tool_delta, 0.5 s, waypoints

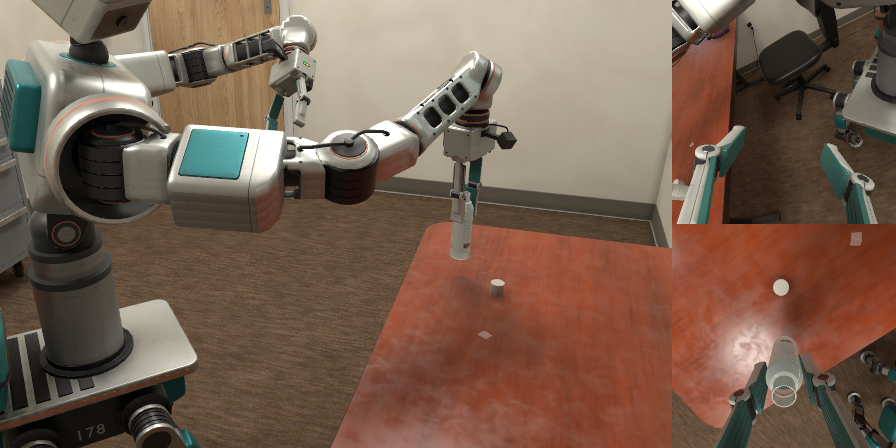R 253 549 1222, 0 100 -1, -65 -1 -76, 37. L -116 437 1415, -9 62 -78, -68 53 50, 90. Camera 700, 0 43 90, 100 1 0

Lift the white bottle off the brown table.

R435431514501501470494 L485495506536528488500
